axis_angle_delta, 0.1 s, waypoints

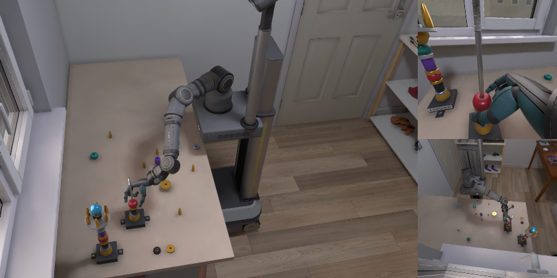R 521 499 126, 36 60 -71, 86 -51 0, 33, tips 12 8 104, 12 70 105, 6 37 60. Base. Camera 477 1490 1453, -18 -69 -70, -98 20 5

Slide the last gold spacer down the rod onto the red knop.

position: -1.0 -1.6 0.6; rotation: -0.02 -0.21 0.98 0.4; gripper: 3.4; thumb: 0.0 0.0 0.0; index: 0.0 0.1 0.0; middle: 0.0 0.0 0.0
base: 0.0 -0.1 0.0
